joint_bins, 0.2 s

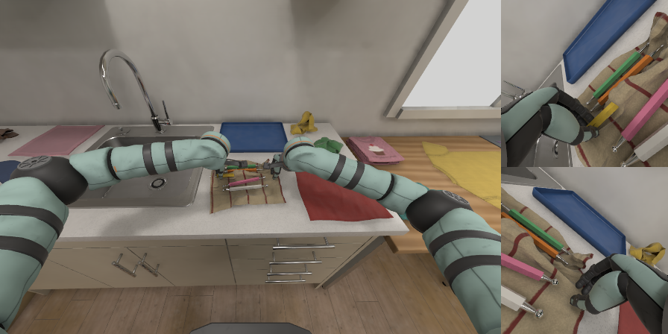R joints 69 44 -56 98 69 -87 94, 584 -87 924, 1 16 -99, 100 0 1, 10, tips 13 28 105, 18 51 105, 3 50 105. L joints 85 45 -73 100 81 -103 116, 567 107 942, -1 5 -100, -98 -19 0, 8, tips 14 -29 105, 18 -49 106, 3 -50 106. Torso joints 233. Base. Head 0 35. Camera 154 0 1362, 73 0 -68, 0 -100 0

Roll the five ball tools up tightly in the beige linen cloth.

128 128 128 128 128 128 128 37 128 128 128 128 128 128 128 128 128 127 130 128 130 128 128 128 0 128 128 128 128 128 128 128 128 128 128 128 128 128 128 128
